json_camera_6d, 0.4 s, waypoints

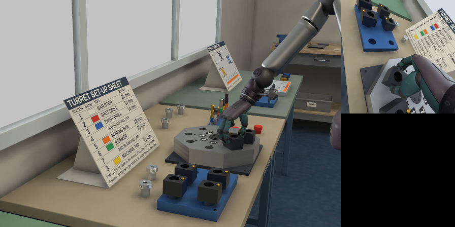R 219 88 1499, -2 96 27, -91 9 -40, 42, tips 15 18 124, 24 75 125, 7 75 125, -10 43 56, -22 42 51. Base. Camera 590, 2 -96 -27
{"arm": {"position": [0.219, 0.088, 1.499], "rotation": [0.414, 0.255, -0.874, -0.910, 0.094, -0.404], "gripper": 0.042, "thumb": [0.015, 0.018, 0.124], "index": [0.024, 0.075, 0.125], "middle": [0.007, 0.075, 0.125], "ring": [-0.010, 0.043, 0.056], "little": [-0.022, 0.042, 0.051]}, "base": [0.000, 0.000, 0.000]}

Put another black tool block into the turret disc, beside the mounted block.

{"arm": {"position": [0.219, 0.074, 1.495], "rotation": [0.414, 0.254, -0.874, -0.910, 0.095, -0.404], "gripper": 0.052, "thumb": [0.015, 0.013, 0.125], "index": [0.024, 0.079, 0.126], "middle": [0.006, 0.079, 0.126], "ring": [-0.010, 0.042, 0.057], "little": [-0.021, 0.042, 0.051]}, "base": [0.000, 0.000, 0.000]}
